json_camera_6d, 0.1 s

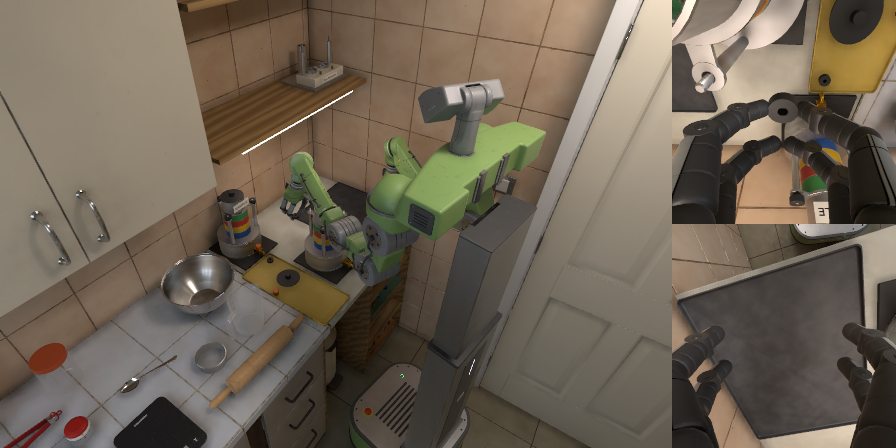R 233 -102 1751, 0 77 64, -76 42 -50, 105, tips 19 -61 146, 18 61 146, -18 61 147, -18 -61 147. L -172 -45 1615, -21 66 73, -58 51 -63, 22, tips 18 18 147, 18 -20 147, -18 -10 144, -18 8 144. Base. Camera 1221, 0 -77 -63
{"right": {"position": [0.233, -0.102, 1.751], "rotation": [0.652, 0.479, -0.587, -0.758, 0.417, -0.502], "gripper": 0.105, "thumb": [0.019, -0.061, 0.146], "index": [0.018, 0.061, 0.146], "middle": [-0.018, 0.061, 0.147], "ring": [-0.018, -0.061, 0.147]}, "left": {"position": [-0.172, -0.045, 1.615], "rotation": [0.784, 0.555, -0.277, -0.585, 0.512, -0.629], "gripper": 0.022, "thumb": [0.018, 0.018, 0.147], "index": [0.018, -0.020, 0.147], "middle": [-0.018, -0.010, 0.144], "ring": [-0.018, 0.008, 0.144]}, "base": [0.000, 0.000, 0.000]}

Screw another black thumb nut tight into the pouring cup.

{"right": {"position": [0.233, -0.102, 1.751], "rotation": [0.652, 0.479, -0.588, -0.758, 0.417, -0.502], "gripper": 0.106, "thumb": [0.018, -0.061, 0.146], "index": [0.018, 0.061, 0.147], "middle": [-0.018, 0.061, 0.147], "ring": [-0.018, -0.062, 0.147]}, "left": {"position": [-0.141, -0.084, 1.614], "rotation": [0.782, 0.553, -0.287, -0.592, 0.512, -0.622], "gripper": 0.006, "thumb": [0.018, 0.013, 0.145], "index": [0.018, -0.012, 0.145], "middle": [-0.018, -0.013, 0.145], "ring": [-0.018, 0.010, 0.145]}, "base": [0.000, 0.000, 0.000]}
